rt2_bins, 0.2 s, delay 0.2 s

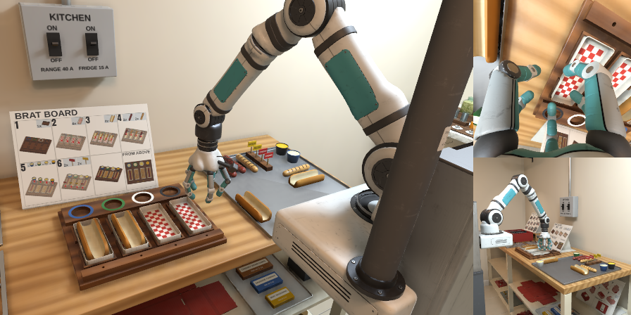R 551 162 91, -1 0 -100, 52 85 0, 70, tips 0 -43 147, 41 -13 147, 25 34 147, -25 34 146, -41 -14 146. Base. Camera -286 631 688, 74 -51 -44, -53 -84 9

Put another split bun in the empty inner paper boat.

0 130 89 128 128 128 106 143 128 128 128 128 128 128 128 128 128 128 128 128 128 128 128 128 128 128
